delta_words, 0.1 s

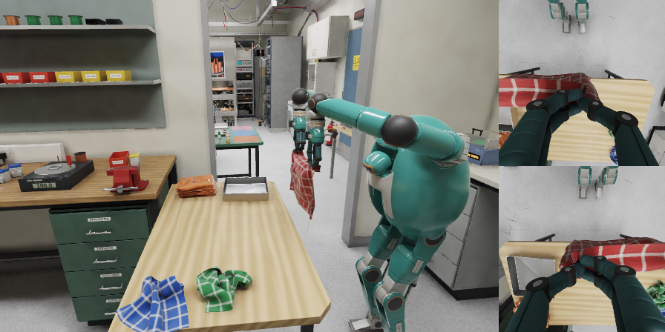R 218 345 1264, 0 100 0, 15 0 -99, 0, tips 0 -4 141, 12 5 144, -12 5 144. L 245 349 1036, 0 100 1, 8 0 -100, 0, tips 0 3 141, 12 -7 144, -12 -6 144. Base. Camera 668, -1 32 95, 100 2 0

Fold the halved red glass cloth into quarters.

R right 4 down 12 away 2t500521487i500482491m500481490 L right 4 down 12 away 2t500481489i500519491m500517491 B500500500
